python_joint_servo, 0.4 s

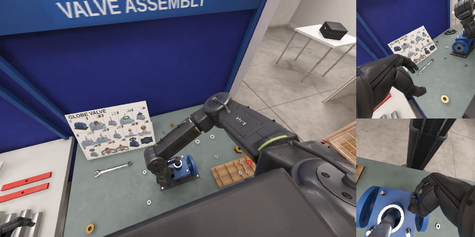R joints 67 12 -119 102 77 -70 -56, 279 -47 139, 29 -42 -86, -85 31 -44, 7, tips 15 25 91, 15 51 92, 6 37 56, -8 35 49, -18 34 45. L joints -54 36 51 106 107 -71 -51, 225 444 260, 0 -40 -92, -93 34 -14, 47, tips 13 -10 104, 20 -69 105, 5 -69 105, -8 -34 55, -18 -33 50. Torso joints 941. Base. Head -18 53. Camera 122 -21 803, 57 -19 -80, -31 -95 0
right.servo_j([1.178, 0.208, -2.080, 1.772, 1.346, -1.226, -0.971])
right.gripper.move(0.007)
right.move_thumb(0.015, 0.025, 0.091)
right.move_index(0.015, 0.051, 0.092)
right.move_middle(0.006, 0.037, 0.056)
right.move_ring(-0.008, 0.035, 0.049)
right.move_little(-0.018, 0.034, 0.045)
left.servo_j([-0.936, 0.623, 0.889, 1.859, 1.869, -1.237, -0.896])
left.gripper.move(0.047)
left.move_thumb(0.013, -0.010, 0.104)
left.move_index(0.020, -0.069, 0.105)
left.move_middle(0.005, -0.069, 0.105)
left.move_ring(-0.008, -0.034, 0.055)
left.move_little(-0.018, -0.033, 0.050)
torso.move(0.941)
base.move(0.000, 0.000, 0.000)
head.move(-0.317, 0.924)

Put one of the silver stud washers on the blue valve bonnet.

right.servo_j([1.175, 0.213, -2.077, 1.755, 1.357, -1.221, -0.998])
right.gripper.move(0.000)
right.move_thumb(0.015, 0.027, 0.089)
right.move_index(0.016, 0.046, 0.090)
right.move_middle(0.006, 0.037, 0.055)
right.move_little(-0.017, 0.034, 0.045)
left.gripper.move(0.046)
left.move_thumb(0.013, -0.009, 0.104)
left.move_middle(0.005, -0.068, 0.105)
left.move_ring(-0.008, -0.034, 0.056)
left.move_little(-0.017, -0.032, 0.050)
